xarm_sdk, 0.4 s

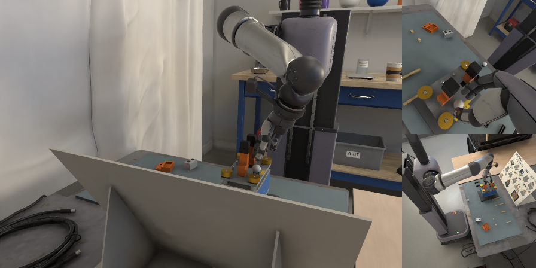R 506 -16 903, 37 -25 -89, -91 -27 -30, 23, tips 12 22 104, 20 57 105, 6 57 105, -8 34 55. Base. Camera 1098 141 1146, -85 -43 -31, -45 89 0
arm.set_servo_cartesian([506.1, -16.4, 903.1, -161.3, -19.4, -80.0])
arm.set_gripper_position(239)
arm.move_thumb(12.2, 21.6, 104.2)
arm.move_index(19.8, 56.5, 105.1)
arm.move_middle(5.7, 57.2, 105.3)
arm.move_ring(-8.2, 33.9, 55.3)
base.move(0.0, 0.0, 0.0)

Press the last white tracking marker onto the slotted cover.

arm.set_servo_cartesian([505.4, -16.8, 937.5, -161.3, -19.4, -80.0])
arm.set_gripper_position(296)
arm.move_thumb(12.2, 18.6, 104.2)
arm.move_index(19.8, 59.5, 105.1)
arm.move_middle(5.7, 59.2, 105.3)
arm.move_ring(-8.2, 33.7, 54.7)
base.move(0.0, 0.1, 0.0)
